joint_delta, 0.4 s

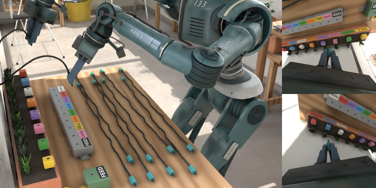R joints 105 26 -95 65 87 -74 5, 664 -159 262, 45 6 -89, -53 82 -21, 14. L joints 85 38 -69 97 64 -84 29, 588 152 236, 54 -11 -83, 40 90 14, 14. Torso joints 359. Base. Camera 767 1131 688, -33 -82 -46, -93 37 0

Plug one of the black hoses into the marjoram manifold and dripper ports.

R481515517530449599638487 L423425455530322583723487 T501
